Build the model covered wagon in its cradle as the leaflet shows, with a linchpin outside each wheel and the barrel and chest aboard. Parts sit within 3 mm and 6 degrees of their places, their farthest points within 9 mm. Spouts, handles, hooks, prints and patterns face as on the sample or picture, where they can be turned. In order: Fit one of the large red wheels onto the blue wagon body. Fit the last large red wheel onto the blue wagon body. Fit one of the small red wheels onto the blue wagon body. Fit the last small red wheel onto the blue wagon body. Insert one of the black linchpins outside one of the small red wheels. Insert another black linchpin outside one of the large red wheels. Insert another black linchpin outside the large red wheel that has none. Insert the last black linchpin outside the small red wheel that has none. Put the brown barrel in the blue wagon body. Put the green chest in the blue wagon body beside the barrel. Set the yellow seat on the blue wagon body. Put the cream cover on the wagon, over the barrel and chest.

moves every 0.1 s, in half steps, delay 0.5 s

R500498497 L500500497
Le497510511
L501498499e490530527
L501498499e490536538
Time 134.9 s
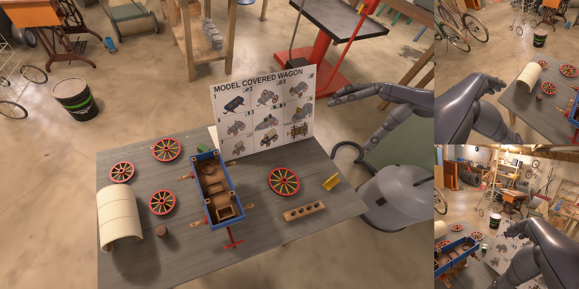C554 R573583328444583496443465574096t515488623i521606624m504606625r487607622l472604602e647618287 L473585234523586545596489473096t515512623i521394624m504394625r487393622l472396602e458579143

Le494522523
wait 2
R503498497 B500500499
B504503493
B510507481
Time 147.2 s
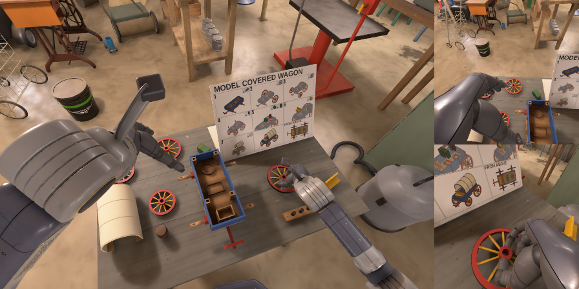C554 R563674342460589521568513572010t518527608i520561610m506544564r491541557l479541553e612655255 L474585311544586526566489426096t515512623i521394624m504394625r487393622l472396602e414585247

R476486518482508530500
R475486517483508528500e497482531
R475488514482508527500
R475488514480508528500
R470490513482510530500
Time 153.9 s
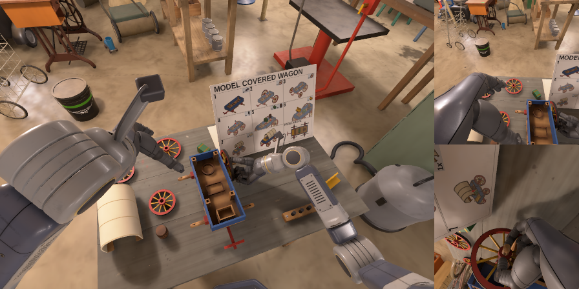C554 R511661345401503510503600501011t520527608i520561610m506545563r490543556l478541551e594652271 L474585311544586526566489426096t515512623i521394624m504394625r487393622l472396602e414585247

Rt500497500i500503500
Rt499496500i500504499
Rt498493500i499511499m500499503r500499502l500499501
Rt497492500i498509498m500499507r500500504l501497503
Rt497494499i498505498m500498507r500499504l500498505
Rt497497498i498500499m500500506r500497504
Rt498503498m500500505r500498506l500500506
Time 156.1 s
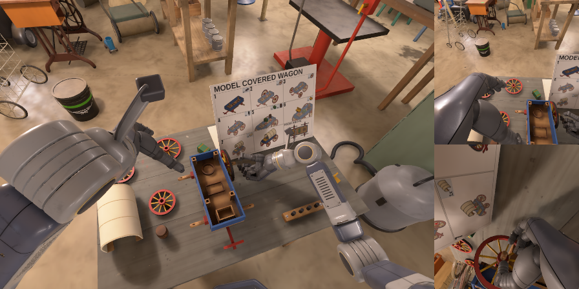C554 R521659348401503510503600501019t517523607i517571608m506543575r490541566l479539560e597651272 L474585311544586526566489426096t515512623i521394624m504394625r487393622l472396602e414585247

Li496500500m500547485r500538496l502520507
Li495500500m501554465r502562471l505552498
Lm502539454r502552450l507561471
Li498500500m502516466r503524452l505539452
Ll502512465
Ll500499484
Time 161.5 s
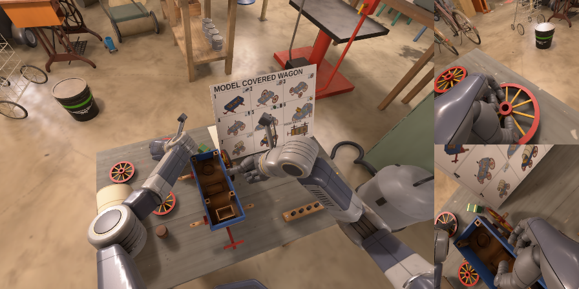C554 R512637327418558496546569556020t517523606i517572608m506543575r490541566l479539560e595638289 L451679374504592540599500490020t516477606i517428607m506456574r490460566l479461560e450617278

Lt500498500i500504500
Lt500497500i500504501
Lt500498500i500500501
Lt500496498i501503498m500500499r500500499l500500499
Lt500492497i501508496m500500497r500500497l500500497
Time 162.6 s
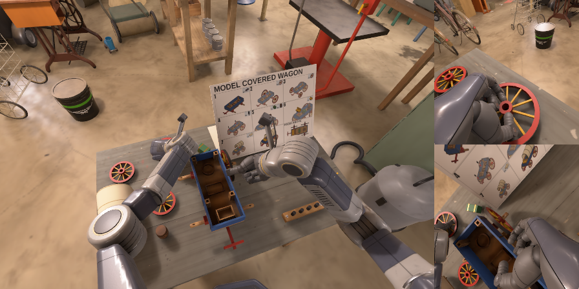C554 R512637327418558496546569556020t517523606i517572608m506543575r490541566l479539560e595638289 L451679374504592540599500490010t517471606i518437607m506456572r490460564l479460558e450617278

Lt501489495m500500497r500499497l500500498
L501492496500498497500
L501478493500496492500m500500497l500499498e489490497
L500468486501494482500t501491496i502511495m500499498r499499499e475486494
L501470476500490472500t501495498i502507497m500499498r499499499
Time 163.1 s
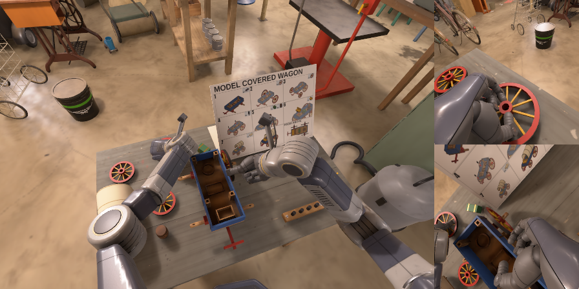C554 R512637327418558496546569556020t517523606i517572608m506543575r490541566l479539560e595638289 L451679374504592540599500490009t517471606i518437608m506456567r491460559l479460554e450617278

L503474469499488467500t501496498i501506497l500499499
L504478467500490466500r500499499
L506482466499490465500
L507484465499488465500r500499499
L507484465500488466500
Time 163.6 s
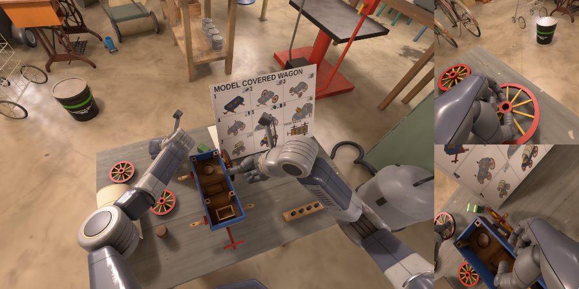C554 R512637327418558496546569556020t517523606i517572608m506543575r490541566l479539560e595638289 L452674371514590541599486495010t517470607i518437608m506456563r490459557l479459552e445616275

L506486463499488465500
L507486465499488465500t500496498e480514469
L508488463499490465500e482516467
L508488463500490466500e486522466
L508490463500488466500
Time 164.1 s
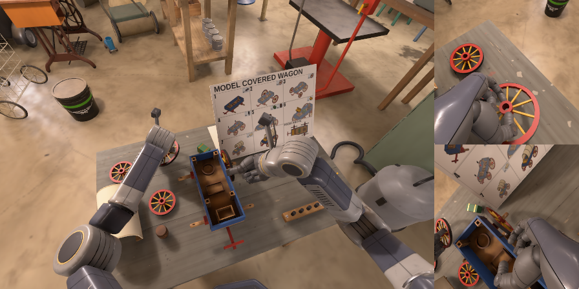C554 R512637327418558496546569556020t517523606i517572608m506543575r490541566l479539560e595638289 L454669362539582543589455506010t518470607i518437608m506455563r490457556l478458551e436620266

L508490463499488465500
L508490463499490465500
L508490463499490465500
L510490462499488465500
L513492462500488466500
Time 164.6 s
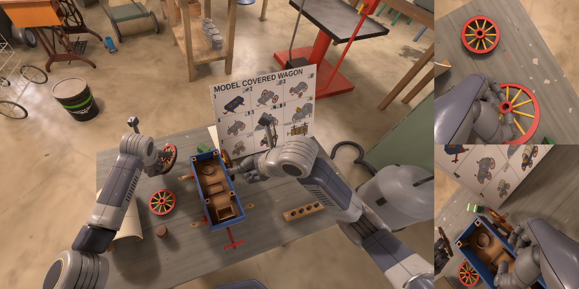C554 R512637327418558496546569556020t517523606i517572608m506543575r490541566l479539560e595638289 L457665353558565548568428515010t518470607i518437608m506455563r490457556l478458551e432626256

L513494462500490466500e504528462
L513494462499490465500
L514494463499488465500
L516496465499488467500
L518498465499490467500
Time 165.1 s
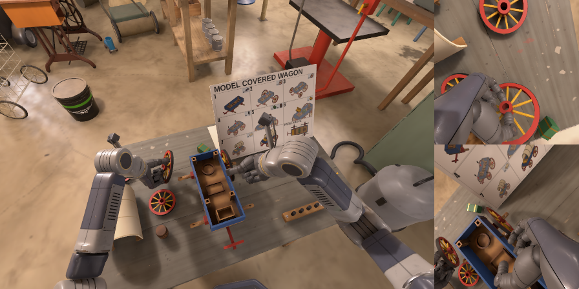C554 R512637327418558496546569556020t517523606i517572608m506543575r490541566l479539560e595638289 L460662343571543555538410522010t518470607i518437608m506455563r490457556l478458551e432635245

L518502470500492472500
L517504480500494477500
L513504490500496486500
L507502496500498494500
hold
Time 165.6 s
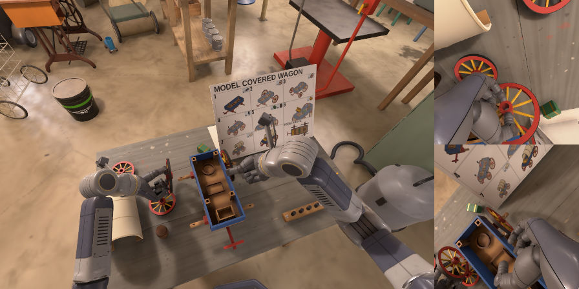C554 R512637327418558496546569556020t517523606i517572608m506543575r490541566l479539560e595638289 L464660333575520563504403525010t518470607i518437608m506455563r490457556l478458551e437645234

hold
L504492501497500506500
L507486504497502511500
L506490503
L503496500
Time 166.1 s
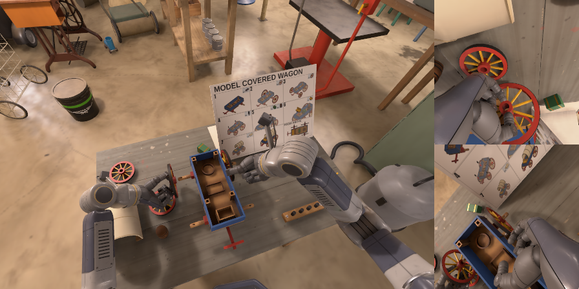C554 R512637327419558496546569556020t517523606i517572608m506543575r490541566l479539560e595638289 L466661331574511566492404525010t518470607i518437608m506455563r490457556l478458551e441649230

hold
hold
L501504496501498496500
L503508492503496492500
L501506493
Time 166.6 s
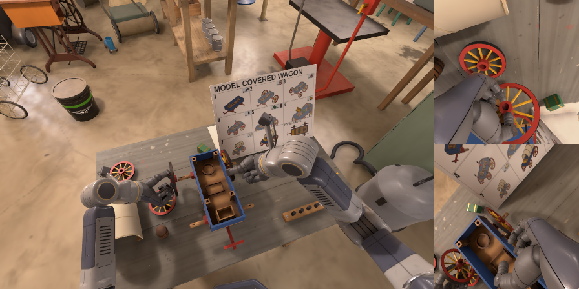C554 R512637327418558496546569556020t517523606i517572608m506543575r490541566l479539560e595638289 L467659332574515565497404527010t518470607i518437608m506455563r490457556l478458551e440647232

hold
hold
hold
hold
L503498503500502500500
L506498506
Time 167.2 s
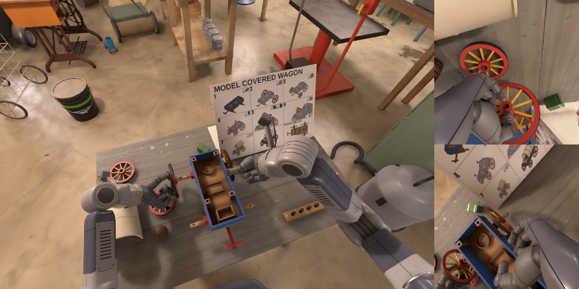C554 R512637327418558496546569556020t517523606i517572608m506543575r490541566l479539560e595638289 L467661331574512567492404525010t518470607i518437608m506455563r490457556l478458551e442649230

L508498506500502500500
L511498503
L513498501
L513498501t500497499i501507496
L513498501t500496499
L513498501t500497499
L513498501
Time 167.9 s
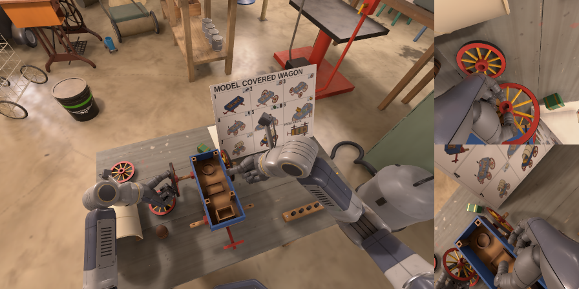C554 R512637327419558496546569556020t517523606i517572608m506543575r490541566l479539560e595638289 L468661332575512565493404526010t518470606i518437608m506455563r490457556l478458551e441648232

L513500501e497496503
L511500503
L511498503
L513498504t501496499
L513498504t501497499
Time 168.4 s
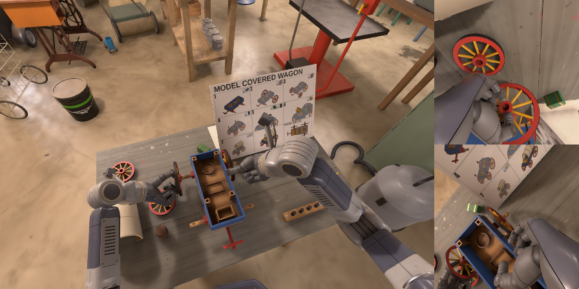C554 R512637327418558496546569556020t517523606i517572608m506543575r490541566l479539560e595638289 L471661333575512565493404526010t517470607i518437608m506455563r490457556l478458551e442649232

L511498503t501496499
L513498504t501495498i502509495
L513498504t501494498i502510495
L513498504t501492497i502511494
L513498504t501491497i502512494
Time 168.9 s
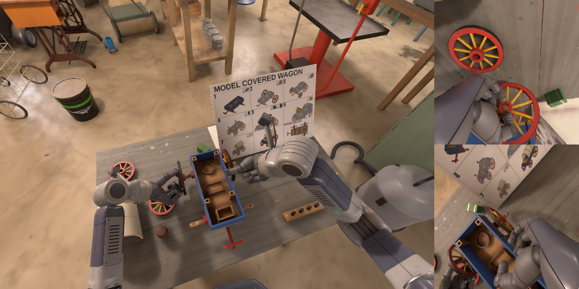C554 R512637327419558496546569556020t517523606i517572608m506543575r490541566l479539560e595638289 L474661334575512565493404526010t517470606i518437608m506455563r490457556l478458551e442648233

L511498503t502490496i503513493
L511498503
L511498503
hold
L500498500
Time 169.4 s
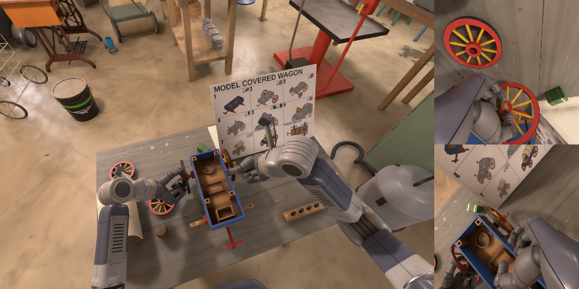C554 R512637327419558496546569556020t517523606i517572608m506543575r490541566l479539560e595638289 L477661335575512565493404526010t517470606i518437608m506455563r490457556l478458551e443649234

hold
hold
hold
hold
hold
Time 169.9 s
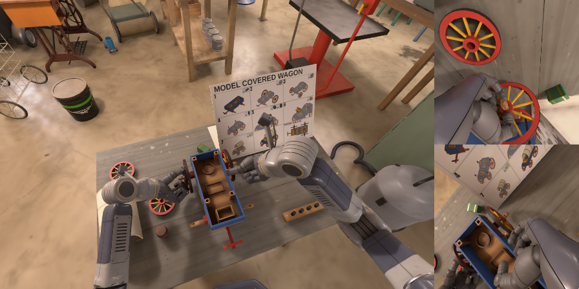C554 R512637327419558496546569556020t517523606i517572608m506543575r490541566l479539560e595638289 L478661335575511566492404526009t517470606i519437608m506455563r490457556l478458551e443649234

Lt501494498i500508496
Lt500499500i500502500
Lt500501500i500499500
Lt500503500i501497500
Lt500505501i500496499
Lt500507502i500494500m500500502r500501502l500501501
